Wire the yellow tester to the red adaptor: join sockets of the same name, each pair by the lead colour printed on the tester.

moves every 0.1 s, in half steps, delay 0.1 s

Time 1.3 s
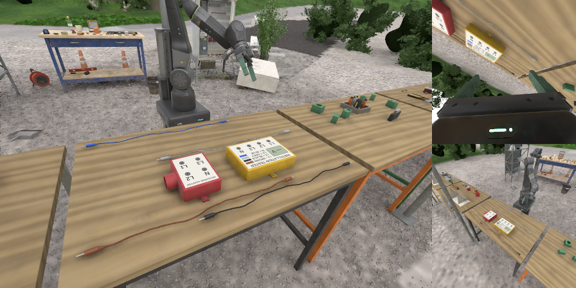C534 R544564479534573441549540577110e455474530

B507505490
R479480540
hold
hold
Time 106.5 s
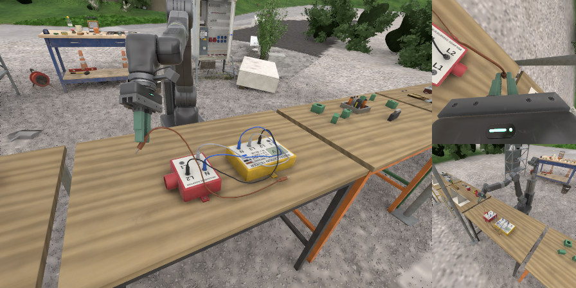C534 R460570354509578439467444424011e467504484

R540512575514512467500
R540518575514512467500
R540526577516512468500
R538536575518512468500
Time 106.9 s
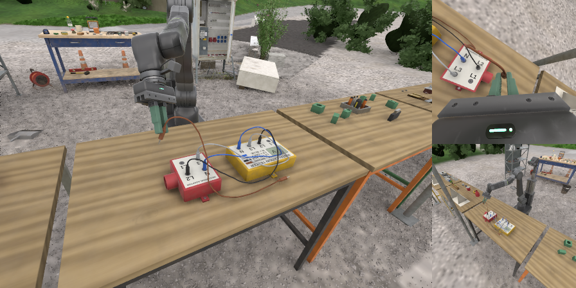C534 R469573370524579444447462424011e466500495

R535556566519512470500
R528576555521512472500
R518588534521510476500
R508590515518508480500
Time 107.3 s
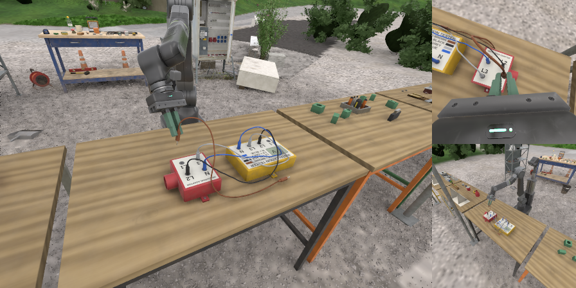C534 R476585384538579452434487426011e465498499

R503574506511504489500
R502550504
R502524504
hold
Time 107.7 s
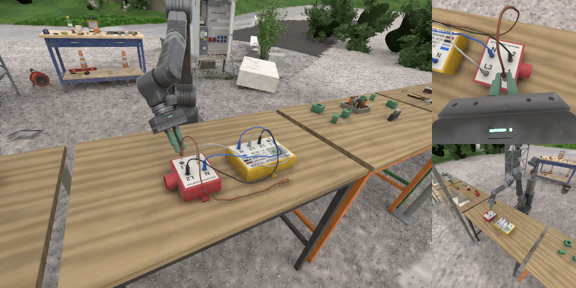C534 R477601386543580458431500428011e465501490

hold
hold
hold
hold
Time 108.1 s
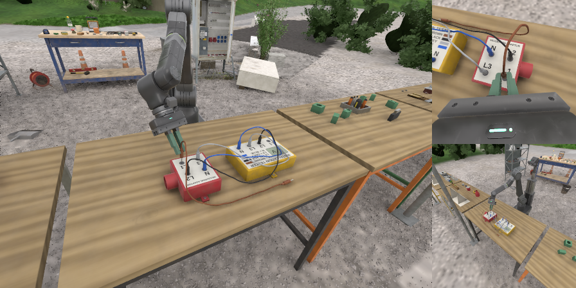C534 R477601386543580458431500428011e465501490

hold
R500504504
R500508504
R500512502
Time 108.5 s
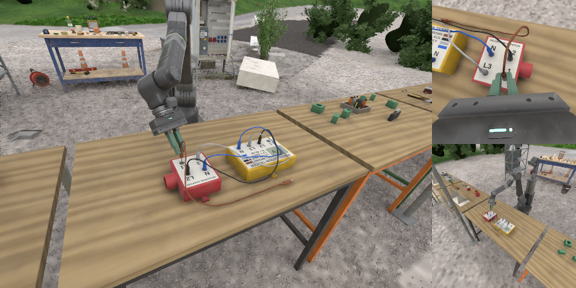C534 R477602386543580458431499428011e465501490

R502512502
R502512502
R502510502
hold
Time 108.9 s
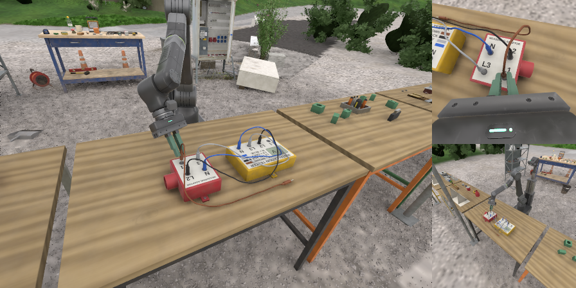C534 R477604386543580458431500428011e465502488

R500504504
R502502504
hold
R502502504
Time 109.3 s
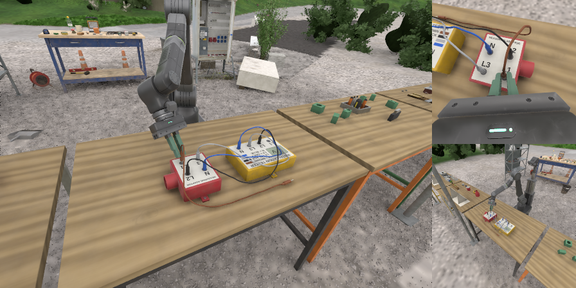C534 R477605386543579458431499428011e465502488

R502508504
R502516504
R502520504
R502520504
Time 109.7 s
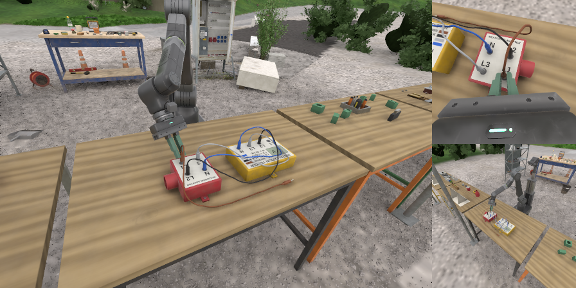C534 R477606386543579457431499428011e465502487

R502522504
R502526504
R502522504
hold
